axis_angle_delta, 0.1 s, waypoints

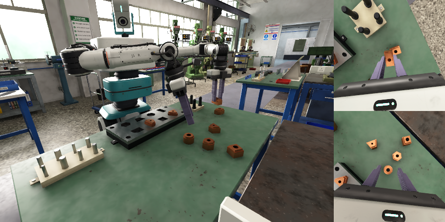R 564 24 935, 21 25 -95, 73 -68 -2, 61. L 450 352 920, 1 1 -100, 29 96 1, 30. Base. Camera 966 -387 1184, -75 55 -36, 60 80 -2

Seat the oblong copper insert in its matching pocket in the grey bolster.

right position: 5.4 2.2 0.0; rotation: 0.40 -0.34 0.85 13.5
left position: -4.2 -5.6 0.0; rotation: -0.15 0.13 0.98 2.9; gripper: 0.0
base: 0.0 0.0 0.0
